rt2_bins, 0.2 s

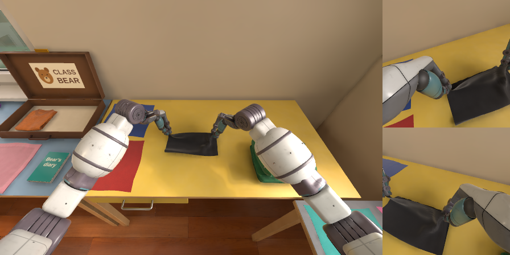R 720 -118 797, -11 38 -92, 99 -3 -13, 0, tips 19 55 152, 31 65 156, 4 58 153. L 736 123 798, -16 -36 -92, -99 10 13, 0, tips 18 -55 152, 31 -62 155, 5 -61 154. Base. Head 0 48. Camera 203 0 1423, 67 0 -74, 0 -100 0

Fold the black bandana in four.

0 130 128 124 128 128 128 255 128 128 128 128 128 128 128 128 128 131 128 124 128 128 128 255 128 128 128 128 128 128 128 128 128 128 128 128 128 128
